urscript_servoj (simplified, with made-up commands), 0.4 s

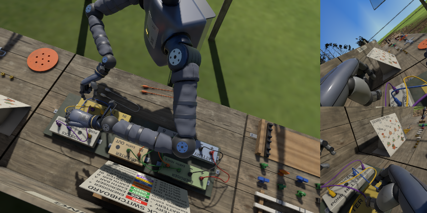R joints 55 23 -97 111 -5 -69 143, 485 72 144, 27 67 -69, 94 -35 3, 16, tips 15 25 124, 15 69 125, 7 43 74, -10 40 66, -21 39 60. L joints 35 63 -57 111 19 -11 43, 567 198 215, 50 -31 -81, -65 48 -59, 16, tips 15 -25 125, 15 -69 125, 7 -44 75, -10 -40 66, -21 -39 59. Torso joints 854. Base. Camera 378 626 1081, -23 -37 -90, -93 36 9
right: servoj([0.9671, 0.4085, -1.6936, 1.9323, -0.0863, -1.2008, 2.4983])
right: rq_move(212)
right: set_thumb([0.015, 0.025, 0.124])
right: set_index([0.015, 0.069, 0.125])
right: set_middle([0.007, 0.043, 0.074])
right: set_ring([-0.010, 0.040, 0.066])
right: set_little([-0.021, 0.039, 0.060])
left: servoj([0.6189, 1.1082, -0.9993, 1.9300, 0.3395, -0.1981, 0.7564])
left: rq_move(211)
left: set_thumb([0.015, -0.025, 0.125])
left: set_index([0.015, -0.069, 0.125])
left: set_middle([0.007, -0.044, 0.075])
left: set_ring([-0.010, -0.040, 0.066])
left: set_little([-0.021, -0.039, 0.059])
set_torso([0.854])
set_base([0.000, 0.000, 0.0000])

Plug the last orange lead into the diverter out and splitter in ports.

right: servoj([0.9743, 0.4166, -1.6862, 1.9455, -0.0745, -1.2041, 2.4899])
right: set_index([0.015, 0.068, 0.125])
left: servoj([0.8245, 1.2385, -1.3370, 1.9868, 0.3382, 0.0463, 0.6299])
left: rq_move(212)
left: set_middle([0.006, -0.044, 0.075])
set_base([0.000, 0.000, 0.0001])
